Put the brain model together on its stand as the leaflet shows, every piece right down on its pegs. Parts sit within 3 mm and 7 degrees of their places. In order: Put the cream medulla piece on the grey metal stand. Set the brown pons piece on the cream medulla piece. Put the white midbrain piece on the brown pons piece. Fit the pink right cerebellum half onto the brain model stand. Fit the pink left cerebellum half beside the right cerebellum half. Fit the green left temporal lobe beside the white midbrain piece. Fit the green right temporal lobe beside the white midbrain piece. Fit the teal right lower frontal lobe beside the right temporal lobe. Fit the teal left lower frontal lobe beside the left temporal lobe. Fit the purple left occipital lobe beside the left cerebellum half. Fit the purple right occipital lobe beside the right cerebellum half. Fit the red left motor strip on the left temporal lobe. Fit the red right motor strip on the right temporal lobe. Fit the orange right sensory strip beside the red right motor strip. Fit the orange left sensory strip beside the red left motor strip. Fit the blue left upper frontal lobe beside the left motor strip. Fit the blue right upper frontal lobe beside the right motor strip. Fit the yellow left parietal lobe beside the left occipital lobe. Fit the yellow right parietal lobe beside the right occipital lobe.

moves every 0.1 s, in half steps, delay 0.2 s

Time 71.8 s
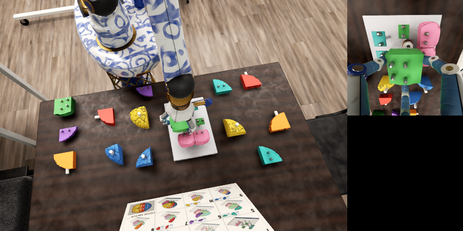C567 R499674319500600500466500406079t500450647i541523646m461523646e479547366

R500512500
R500508500
hold
hold
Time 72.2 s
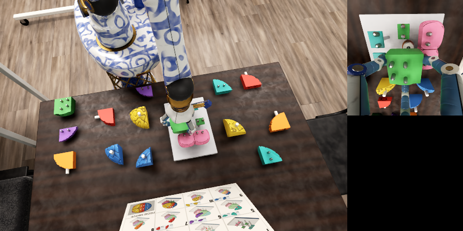C567 R499677319500600500466500406079t500450647i541523646m461523646e480549365

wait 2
R500504500t500509499i489493498m510494498
Rt500499500i500500501m500500501
Ri501500500m499500500
Rt500499500i501501500m499501500
Rt500499500i502501500m499501500
Rt500498500i502501500m498501500
Rt500494500i505503500m493504500
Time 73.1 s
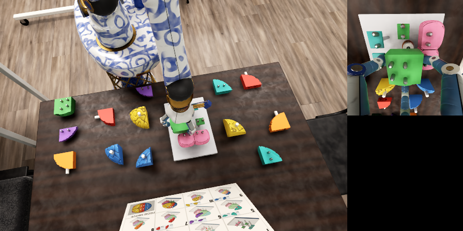C567 R499678319501600500466500406083t500448646i543524647m459523647e480549364

Rt500493500i505503500
Rt500493500i506503500
R500502500t500492500i506504500
Rt500492500
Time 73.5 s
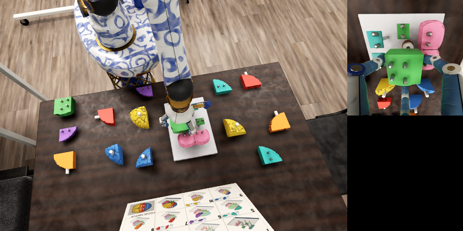C567 R499678319501600500466500406089t500447646i545525647m454527647e480549364

Rt500492500i506505500
R499494503t500491500i507506500
R499480503
R499456503t500491499
R498428501t500498500i500500499
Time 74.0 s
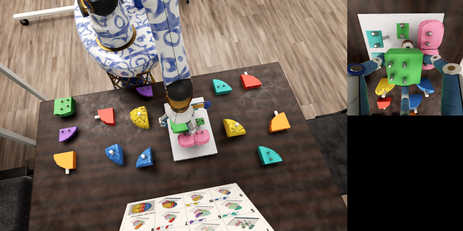C567 R499677318501600500466500406093t500446647i547527647m453528646e480549364

R484418501501508502500t500506500i497498500
R462426504501522502500i496497500
R436452504500536500500t500506500
R417482505500546500500
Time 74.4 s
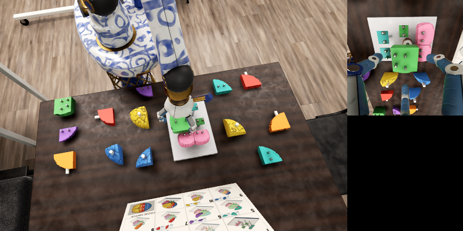C567 R497664319501600500464500407100t500439647i550530646m453528646e475542371

R399506507501558502500
R384520509501566502500
R375526513501572502500
R372528517501572502500
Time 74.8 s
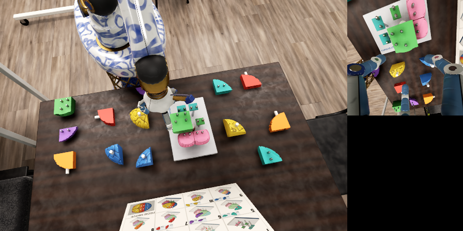C567 R481659320501600499435500424094t500445647i548528646m453528646e466537375

R371528518501572502500
R372528520500572500500
R373530522500574500500
R374530523501572502500
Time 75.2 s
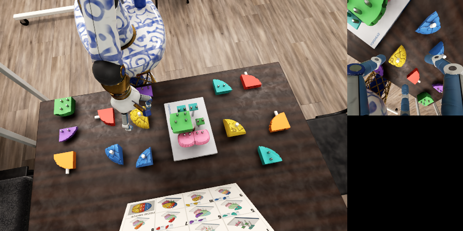C567 R454664324501600500405501467094t500445647i548528646m453528646e459536372

R373528526501572502500
R374528528501572502500
R376528529501572502500
R376528529499572503500e446528447
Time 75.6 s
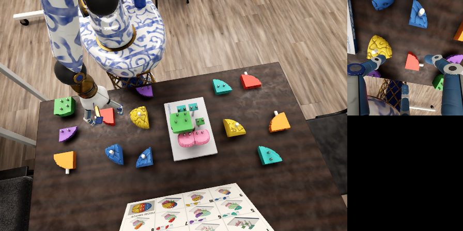C567 R427671329501600500402501521094t500445647i548528646m453528646e450538363

R375528532499572503500e440532449
R376528537501572502500
R383526537501568502500
R393524534501564502500
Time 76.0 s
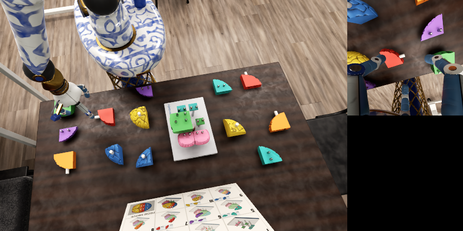C567 R400677336501600499427501569094t500445647i548528646m453528646e438543352

R409522529499554503500
R427522524499542503500
R450520519498530501500
R469514511500518500500
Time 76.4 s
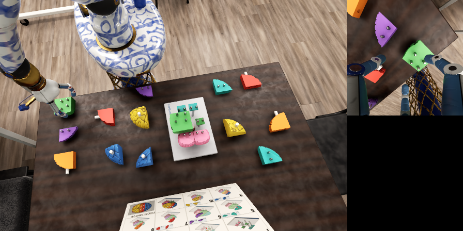C567 R377682344500600500466500594094t500445647i548528646m453528646e423552344

R483508504501510502500
hold
R500500500
hold
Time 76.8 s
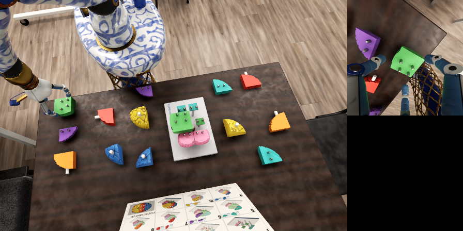C567 R369686347500600500482500598094t500445647i548528646m453528646e417557341

hold
hold
R502508503t500495500i504502500m496502500
R504516509
R504524509i504502500m496502500
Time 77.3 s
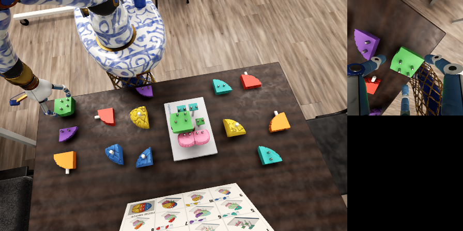C567 R369686347500600500482500598094t500445647i548528646m452528646e417557341

R502530506
R501532502
R500530500
R501524502499500498500
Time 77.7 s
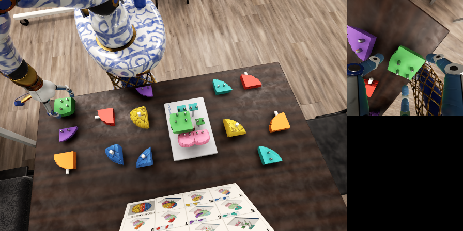C567 R370691348500600500482500598103t500440647i551530647m449530647e414559341

R498518501
R500510500500500500500
hold
hold
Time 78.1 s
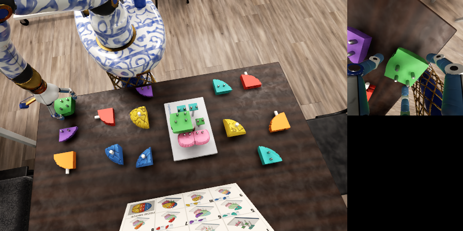C567 R370696348501600500482500598103t500440647i552530647m448530647e410563339

hold
hold
Rt500506500i497499500m503499500
Rt500508500i495498500m504497500
Rt500507500m505497500
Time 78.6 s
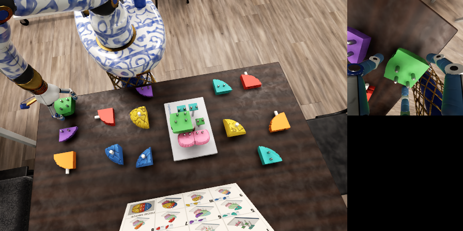C567 R370697348500600500482500598103t500440647i552530647m448530647e410563339

Rt500502500i496497500m504497500
Ri496497500m505498500
Ri496497500m505498500
Rt500501500i496497500m505498500
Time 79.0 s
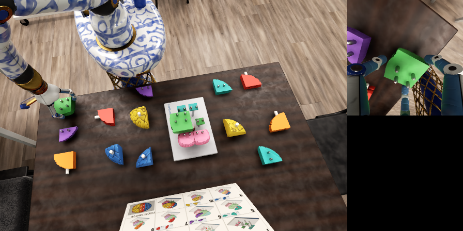C567 R370697348500600500482500598091t500447647i547527646m453527646e410563339

Rt500503500i496497500m504497500
Rt500504500i496498500m500499500
Rt500505500i500501500m499500500
Rt500505500i500501500
Rt500505500
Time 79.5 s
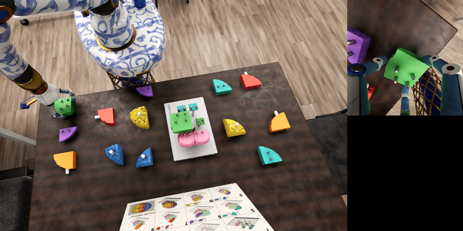C567 R370697348500600500482500598085t500449647i544524647m456525647e410563339

Rt500502500i496498500m504498500
Rt500508499i487492499m513493499
Rt500514497i479488496m521488496
Rt500517496i477487494m523488495
R500496500i478488495
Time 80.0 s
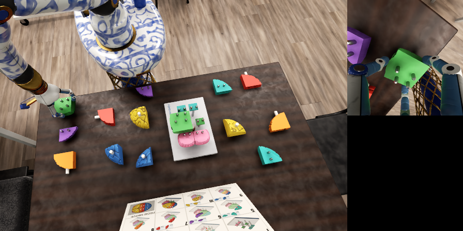C567 R370697348500600500482500598080t500454647i542524647m457524647e410563339

R500484500i478489495
R506470498500498500500t500515497
R525466491500492500500
R549466480500486500500
R578468465500476500500
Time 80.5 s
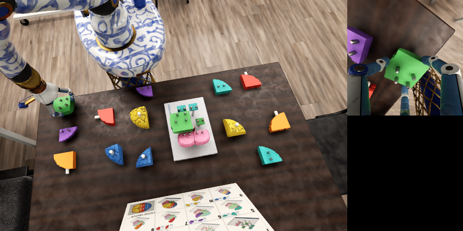C567 R370694348500600500482500598078t500455646i541523646m457524646e412561340

R602468459500468500500
R617468456502464499500
R621468458502464499500
R623468462499464498500
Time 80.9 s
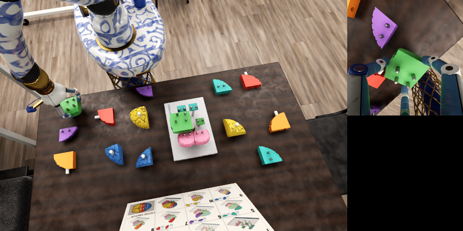C567 R386687342500600500466500594078t500455646i541523646m458524646e425552343

R623466465499462498500
R624466466501462497500
R626468470501462497500
R626468472499462498500
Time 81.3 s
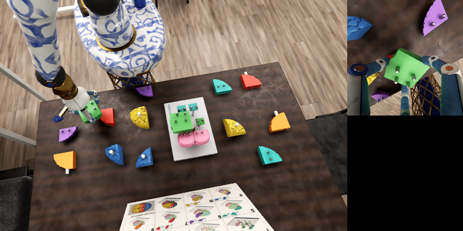C567 R411680333500600500442500581078t500455646i541523646m458524646e446545351

R624466478500464500500
R625466480502464499500
R627466481501462497500
R627466486499462498500
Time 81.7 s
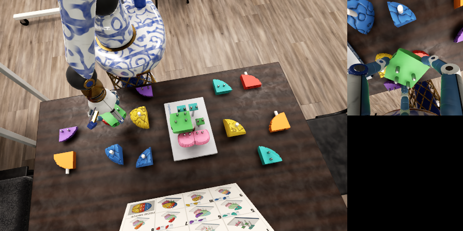C567 R438673327500600500422500562078t500455646i541523646m458524646e462541363

R627466488499462498500
R629466492500462500500
R628468495502462499500
R628470497501464497500
